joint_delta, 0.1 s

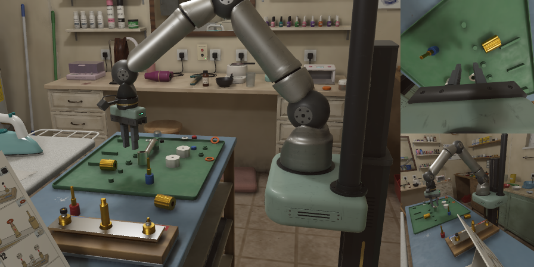R joints 14 33 24 99 -16 52 -50, 568 37 96, 0 1 -100, 92 -39 0, 28. Torso joints 525. Base. Camera 48 1176 538, 24 -92 -32, -97 -24 -3

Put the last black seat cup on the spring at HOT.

R552501495502495496453500 B500500500
